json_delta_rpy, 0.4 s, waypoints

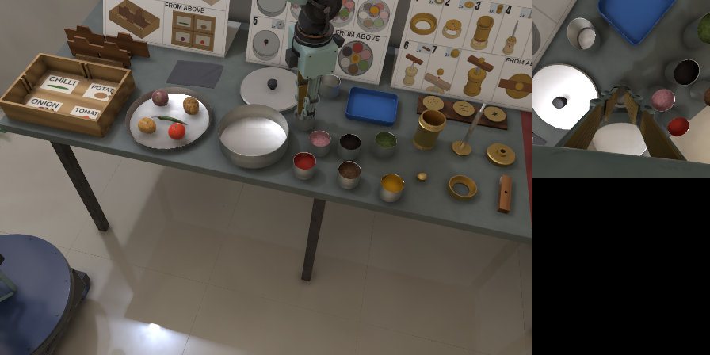R 890 544 55, 0 0 -100, 53 -85 0, 31. Base. Camera 997 -366 955, -14 59 -80, 97 24 1

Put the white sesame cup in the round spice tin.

{"arm": {"position": {"x": 0.0, "y": 0.1, "z": 14.9}, "rotation": {"roll": 0.2, "pitch": -0.2, "yaw": 0.0}}, "base": {"forward": -0.1, "left": -0.1, "turn_left": 0.0}}
